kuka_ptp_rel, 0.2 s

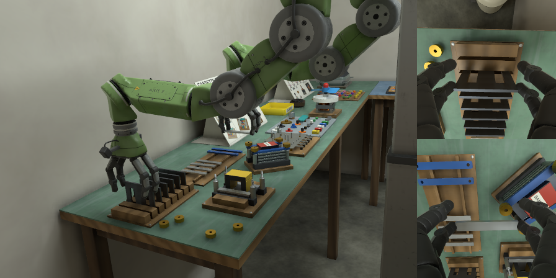R joints 3 -28 63 67 134 128 -49, 434 -216 129, 0 0 -100, -100 -1 0, 90, tips 18 -53 146, 18 53 146, -18 54 146, -18 -54 147. L joints 5 3 35 59 40 -119 -145, 526 241 84, 0 0 -100, 100 0 0, 85, tips 18 51 147, 18 -50 147, -18 -54 146, -18 54 146. Torso joints 831. Base. Camera -119 898 464, 50 -82 -28, -86 -50 -7

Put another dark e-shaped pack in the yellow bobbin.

R: GRIP(90.6)
L: PTP_REL {A1 -0.33, A2 -2.82, A3 6.06, A4 1.63, A5 4.62, A6 -7.69, A7 4.94}
L: GRIP(85.3)
L: SET_middle({middle_x 0.0, middle_y 1.9, middle_z -0.1})
L: SET_ring({ring_x 0.0, ring_y -1.3, ring_z -0.1})
